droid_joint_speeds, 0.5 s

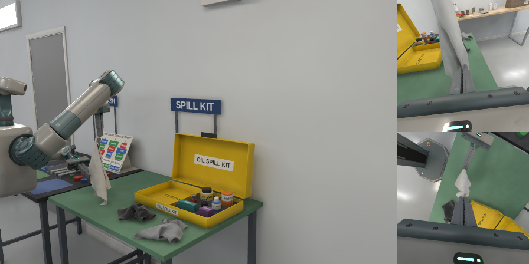R joints 133 16 -107 98 -50 83 -32, 514 -15 403, 0 0 -100, 97 26 0, 2. L joints 45 55 -57 120 115 -44 -54, 485 77 155, 0 -93 -38, -100 0 0, 3. Torso joints 732. Base. Camera -453 -1617 697, 73 66 -16, 67 -74 -1

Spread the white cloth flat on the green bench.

[-0.02, 0.05, 0.04, 0.04, 0.04, 0.05, -0.11, 1.00, 0.25, 0.07, -0.06, 0.08, -0.11, -0.22, 0.32, 0.97, 0.000, 0.000, 0.000, 0.000]
